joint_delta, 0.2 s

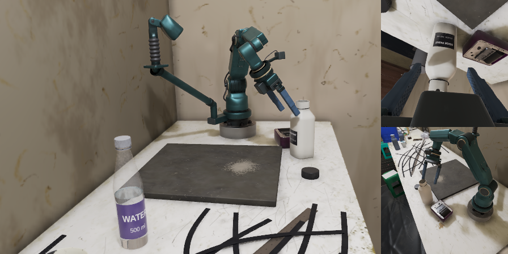R joints 40 33 67 34 87 74, 302 -126 161, 29 49 -82, -88 48 -3, 80. Camera 896 -1140 427, -69 67 -26, 71 70 -6

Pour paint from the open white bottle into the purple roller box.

R497502507515485532500
